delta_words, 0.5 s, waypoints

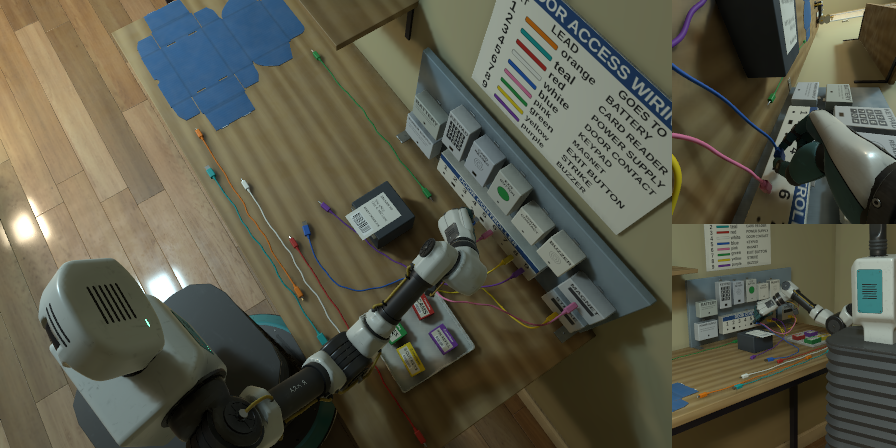R 259 1137 428, 58 72 39, -54 -2 84, 4, tips 15 34 123, 16 61 125, 7 45 62, -10 43 55, -22 42 51. Base. Camera 1216, -4 93 36, 100 5 0

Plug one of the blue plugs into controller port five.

R right 7 down 14 tipaway 1 close 4t501510497i502488496m500499501r501499501l501499501 B500500500
